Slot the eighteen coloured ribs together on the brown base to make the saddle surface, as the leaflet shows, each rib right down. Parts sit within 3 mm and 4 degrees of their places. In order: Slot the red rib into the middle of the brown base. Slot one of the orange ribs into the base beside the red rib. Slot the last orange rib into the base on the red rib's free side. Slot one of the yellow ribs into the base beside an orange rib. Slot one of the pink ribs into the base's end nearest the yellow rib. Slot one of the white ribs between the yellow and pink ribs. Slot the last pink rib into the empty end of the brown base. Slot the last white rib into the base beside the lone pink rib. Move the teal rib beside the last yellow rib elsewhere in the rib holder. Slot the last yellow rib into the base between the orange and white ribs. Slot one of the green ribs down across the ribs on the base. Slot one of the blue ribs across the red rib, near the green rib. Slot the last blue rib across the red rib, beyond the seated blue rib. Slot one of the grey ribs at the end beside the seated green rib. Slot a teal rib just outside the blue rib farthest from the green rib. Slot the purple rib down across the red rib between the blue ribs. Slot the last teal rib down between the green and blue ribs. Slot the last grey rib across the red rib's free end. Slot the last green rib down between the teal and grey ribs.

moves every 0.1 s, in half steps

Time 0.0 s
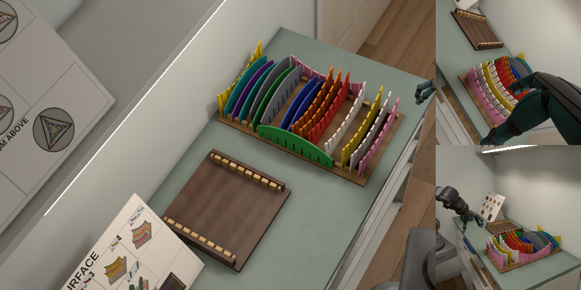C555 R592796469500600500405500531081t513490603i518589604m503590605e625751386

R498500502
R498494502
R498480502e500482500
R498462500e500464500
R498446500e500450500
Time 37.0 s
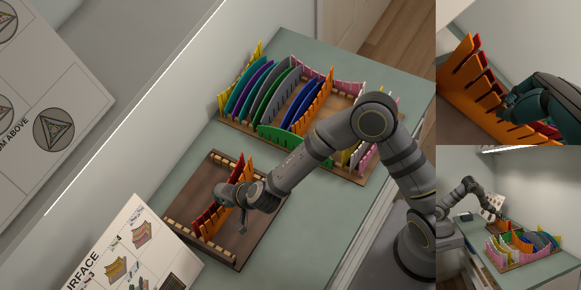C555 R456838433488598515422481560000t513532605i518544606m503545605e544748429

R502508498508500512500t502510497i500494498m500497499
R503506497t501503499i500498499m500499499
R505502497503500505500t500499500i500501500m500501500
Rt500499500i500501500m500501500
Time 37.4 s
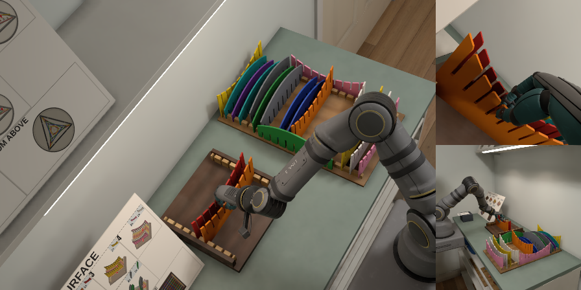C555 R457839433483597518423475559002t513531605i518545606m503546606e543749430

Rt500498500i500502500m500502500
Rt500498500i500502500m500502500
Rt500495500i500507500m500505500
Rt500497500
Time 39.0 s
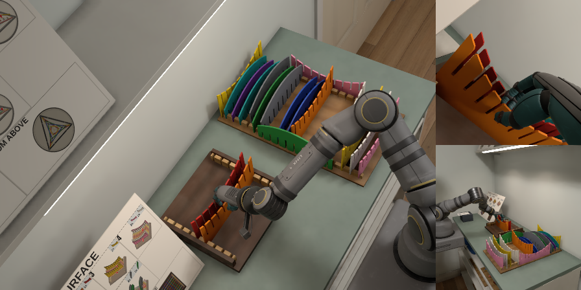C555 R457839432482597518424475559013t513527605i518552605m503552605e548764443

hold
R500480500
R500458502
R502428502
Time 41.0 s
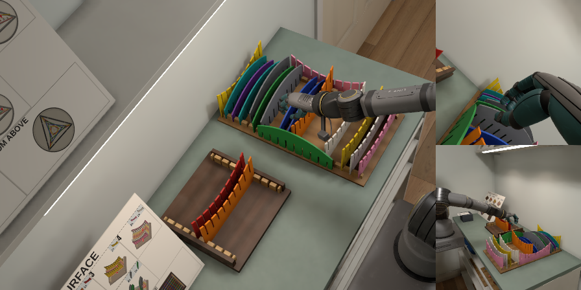C555 R504818489467591524425459552013t513527605i518552605m503552605e607757435

R580512593503496507500
R566536580503498507500
R552562561
R531572538502500502500
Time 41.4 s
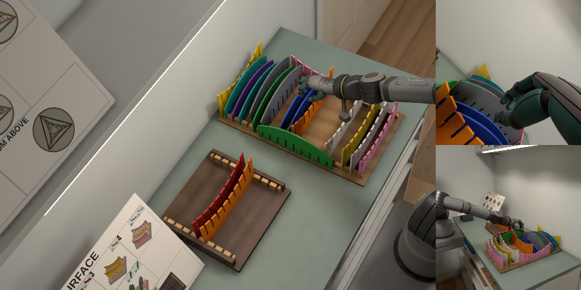C555 R517823504462589524426455550013t513527605i518552605m503552605e610761436

R513564517
R501540504
hold
R500504500500500500500
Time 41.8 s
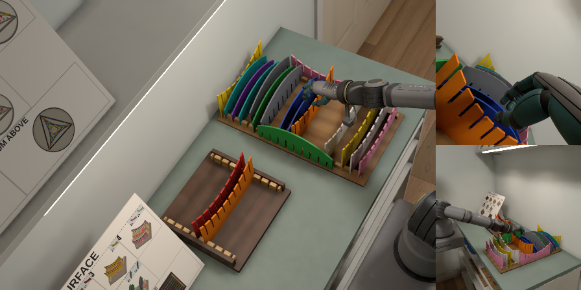C555 R519832506462589525426455549013t513527605i518552605m503552605e612770438

hold
hold
hold
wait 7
Re511522498
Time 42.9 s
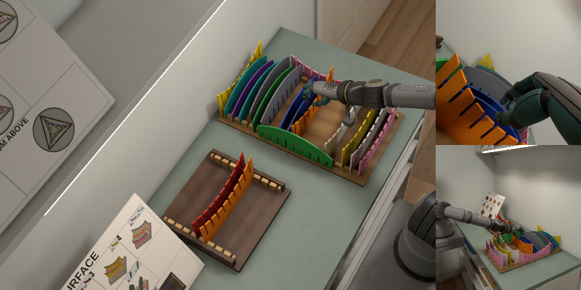C555 R519832506462589525426455549013t513527605i518552605m503552605e612770438

Re525554497
Re541596493
Re541630491
hold
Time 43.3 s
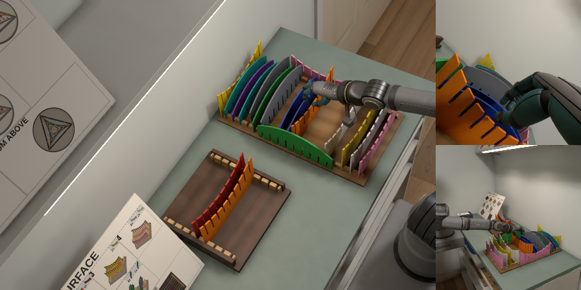C555 R519832506462589524426455549013t513527605i518552605m503552605e617783438

hold
Re505602489
hold
hold
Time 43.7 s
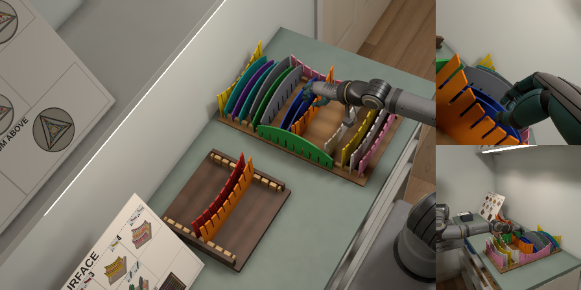C555 R519832506462589524426455549013t513527605i518552605m503552605e619799436

hold
hold
R498512502
R498526500
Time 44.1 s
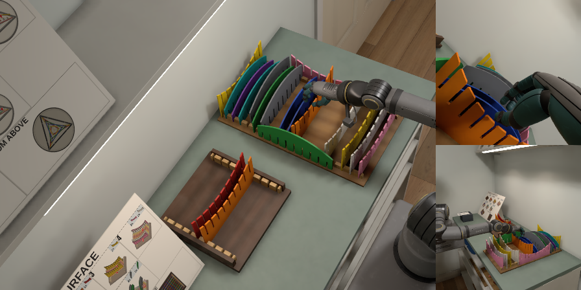C555 R519833506462589525426455549013t513527605i518552605m503552605e619800436

R498538500
R498542500
R500534500
R498526500
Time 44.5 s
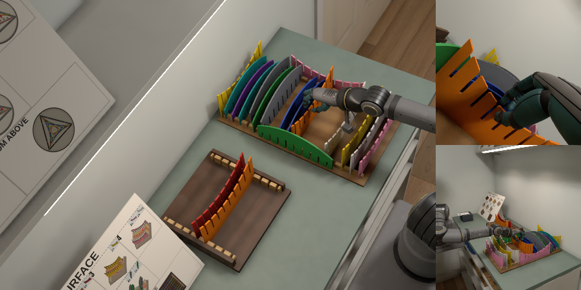C555 R519840506462589525426455549013t513527605i518552605m503552605e619803436

R500514500
hold
hold
Rt500504499i500498500m500498500
Rt500506499i500496500m500496500
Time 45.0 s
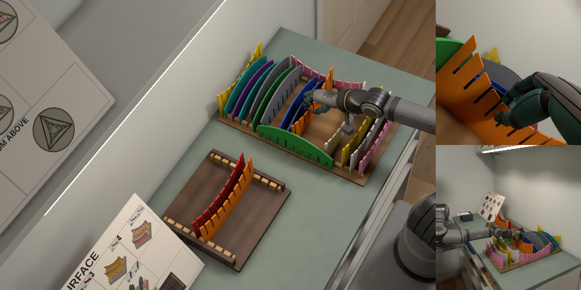C555 R519841506462589525426455549012t513527605i518552605m503552605e619804435

Rt500505500m500496500
Rt500504500i500496500m500496500
Rt500503500i500496500m500496500
Rt500499500i500495500m500495500
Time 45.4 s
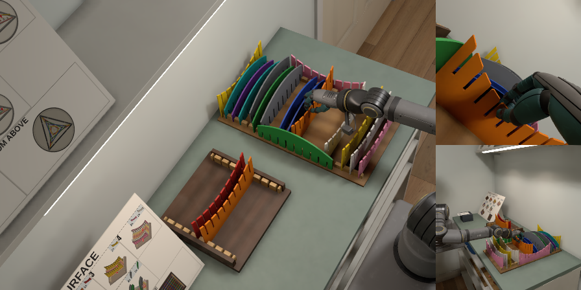C555 R519841506462589525426455549003t513532605i518548605m503548605e619804435

Rt500502499i500499499m500500499
Rt501508497i500497498m501499499
Rt501513495i499495497m501499498
Rt501512496m500497499
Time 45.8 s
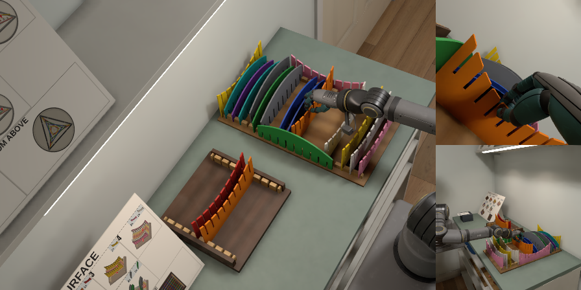C555 R519841506462589525426455549001t513533604i518547605m504547605e619804435

Ri499493497m500496498
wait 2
Ri500493498
hold
R496500499
hold
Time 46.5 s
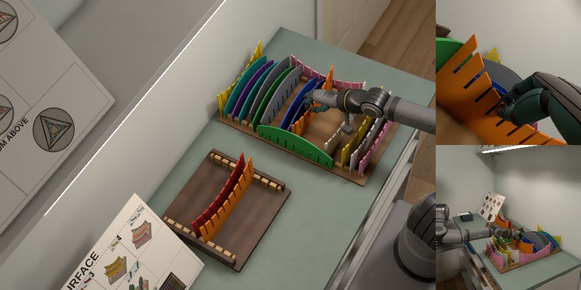C555 R519841506462589525426455549000t513534604i518547605m504547605e619804436

hold
hold
R498484500502500498500e500500498
R498468500503500495500e502492498
R498444500502500490500
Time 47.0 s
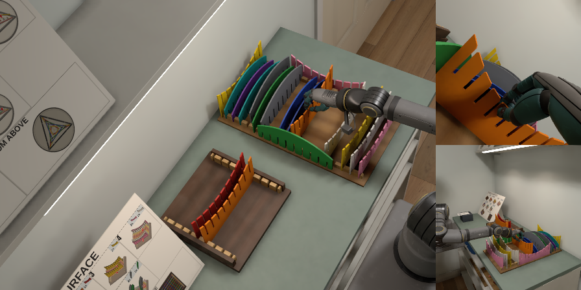C555 R518839506463589525425455549000t513534604i518547605m504547605e618803435

R498426502497500487500
R497402503490500479500
R495382503485502474500
R492372500484502472500e465402527
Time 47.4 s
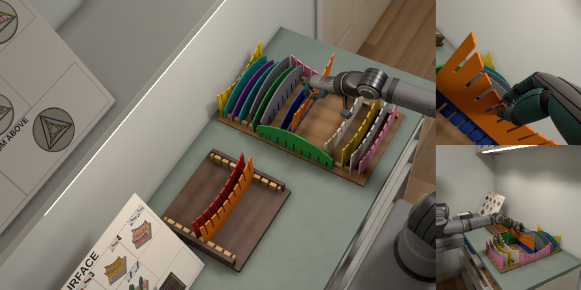C555 R519824506473594522421466551000t513534604i518546605m504547605e617791439

R485374493483502474500e457414525
R467394474486500479500e452424522
R446418455489500483500e451434520
R424454436
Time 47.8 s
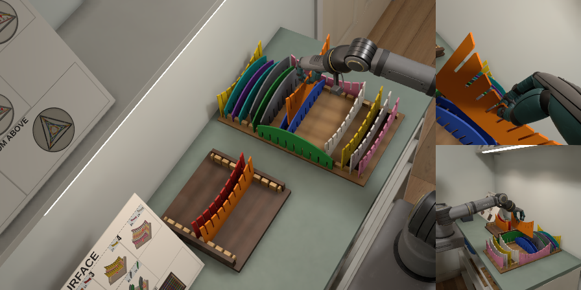C555 R514804502487598513418482554000t513534604i518546605m504547605e609776443

R411480423
R402496415e452460512
R397502410500502500500e444464514
R396504407e433466516
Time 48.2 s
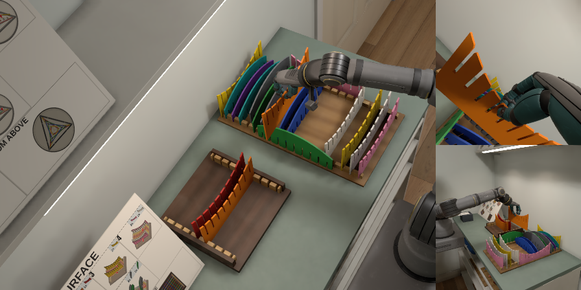C555 R498802488489599512418484554000t513534604i518546605m504547605e600769445

R396504407e427466515
R398504408e419468513
R397502410e412470509
R397502410500500500500e405476505
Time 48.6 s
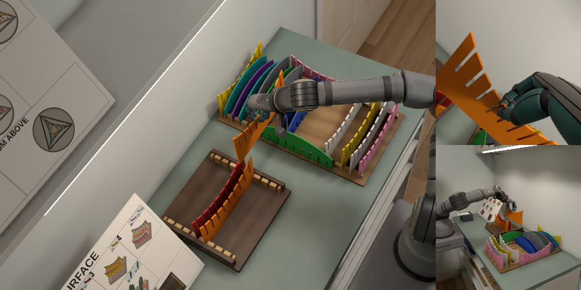C555 R480803471489599512418484555000t513534604i518546605m504547605e586763447

R395502409e398478500
R396502407e393484495
R398502408e392486486
R408502416e400492482
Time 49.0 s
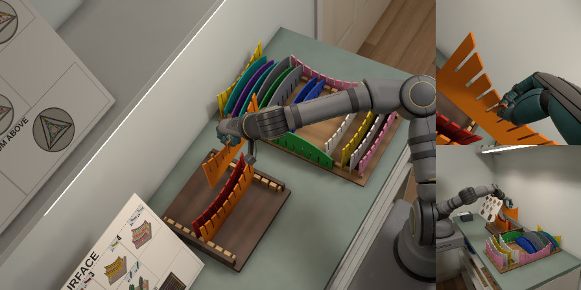C555 R462803455489599512418484555000t513534604i518546605m504547605e568760447

R420502427e412498481
R435504441500502502500e426502482
R447508453e438504482
R461518465e454508488
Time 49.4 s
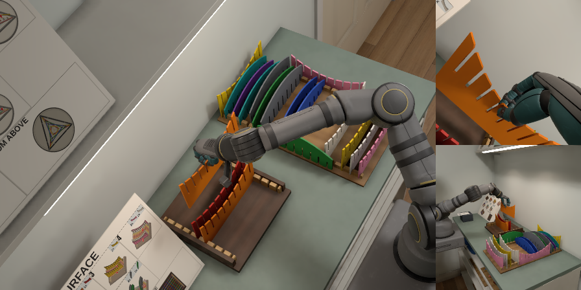C555 R449804444489599512418484556000t513534604i518546605m504547605e554760443

R473524476
R484520488
hold
hold
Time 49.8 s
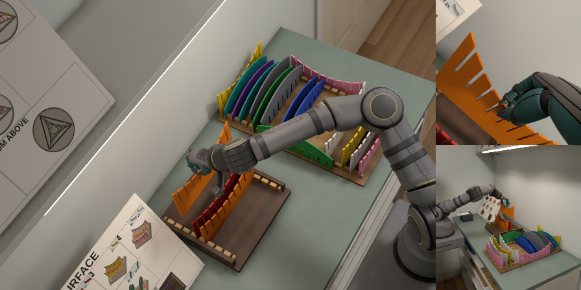C555 R445808440489599512419484556000t513534604i518546605m504547605e549761442

R502498500
hold
R502500500
R500514500504500501500t502510496
R500532498506500501500
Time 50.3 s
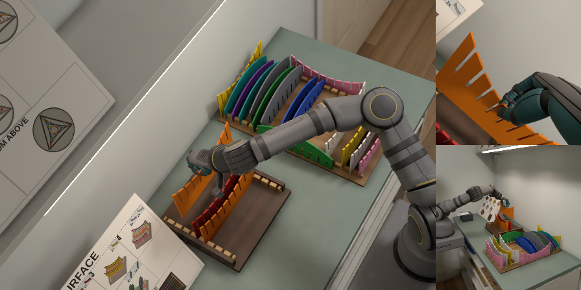C555 R445809440489598514419483556000t513534604i518546605m504547605e549761442

R502550498508500502500
R502562498506500501500
R504574499e490528508
R502578500e490534510
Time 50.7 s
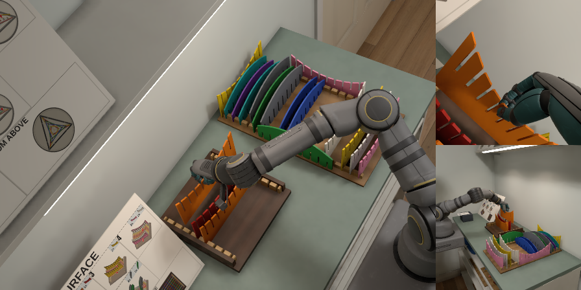C555 R446820440488598517419481555000t513534604i518546605m504547605e548763443

R502570500e490534510
R500554500
R500532500
hold
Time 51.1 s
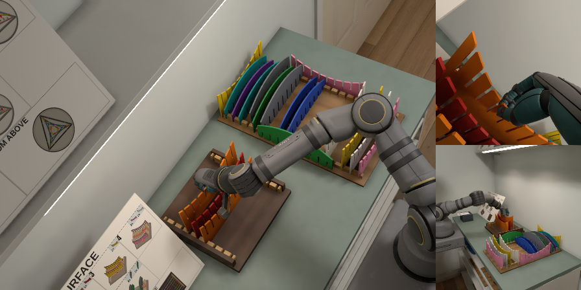C555 R446829440488598517419481555000t513534604i518546605m504547605e546768444

hold
hold
hold
hold
R502498500
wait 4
R502498500500498500500
R502500500500496498500
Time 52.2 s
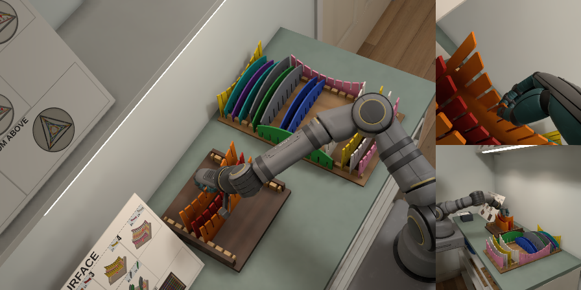C555 R446829440488598517418481555000t513534604i518546605m504547605e547768444

R502504502
R502508502
R500510500
R500510500
